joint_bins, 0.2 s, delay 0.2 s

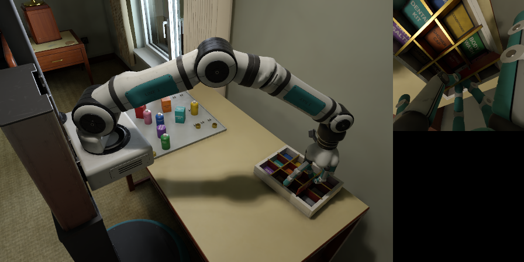R joints 33 60 62 -3 59 54, 635 -384 81, -3 -4 -100, 8 -100 4, 4, tips 0 -6 146, 118 -38 124, 7 11 146, -7 10 146, -112 -36 129. Torso joints 718. Base. Camera -45 -661 799, 43 64 -64, 83 -55 0

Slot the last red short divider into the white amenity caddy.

129 129 127 128 128 127 0 128 128 128 128 128 128 128 128 128 128 128 128 128 128 128 128 128 128 128
